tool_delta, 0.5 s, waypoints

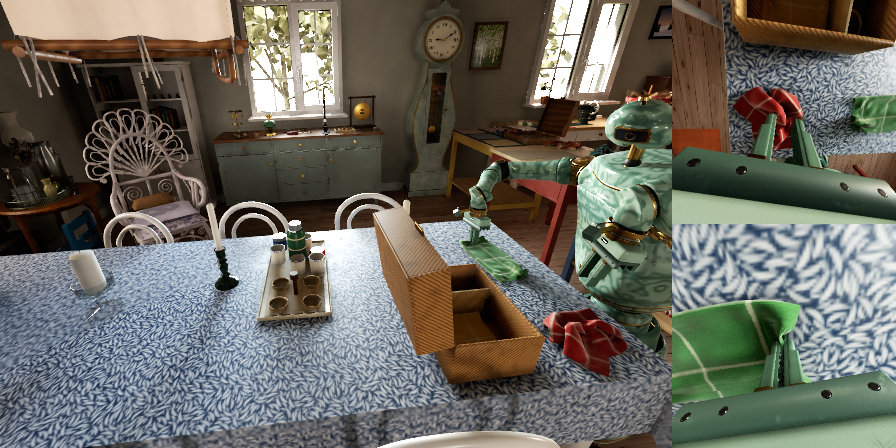R 555 670 1159, 1 100 -4, -22 4 97, 4. L 583 464 619, -14 98 15, 4 -14 99, 22. Base. Camera 683, -1 44 90, 100 3 0

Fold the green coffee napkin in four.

R500498486497499500496 L500500500 B500500500
